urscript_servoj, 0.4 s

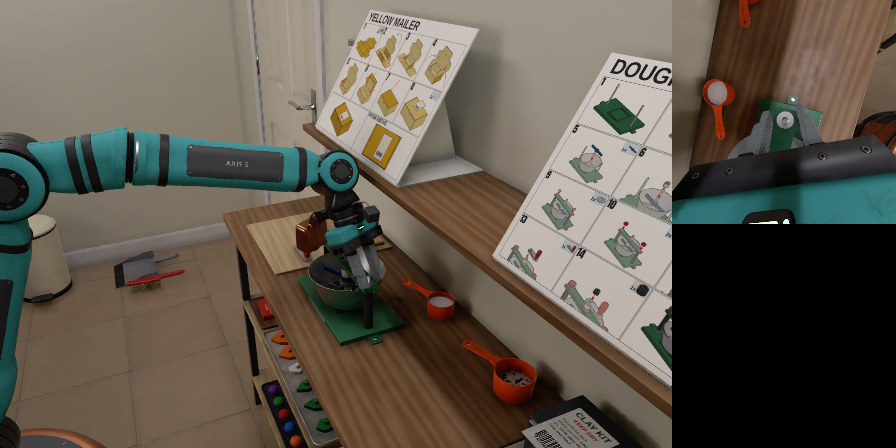R joints -4 16 87 -25 67 -111, 862 -31 135, 22 -37 -90, -85 -53 1, 34. Base. Camera 557 -900 722, 23 86 -45, 96 -27 -2
servoj([-0.0685, 0.2747, 1.5222, -0.4323, 1.1613, -1.9288])
rq_move(177)
set_base([0.000, 0.000, 0.0000])

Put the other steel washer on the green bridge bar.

servoj([-0.0730, 0.2693, 1.5143, -0.4309, 1.1757, -1.9308])
rq_move(171)
set_base([0.000, 0.000, 0.0001])
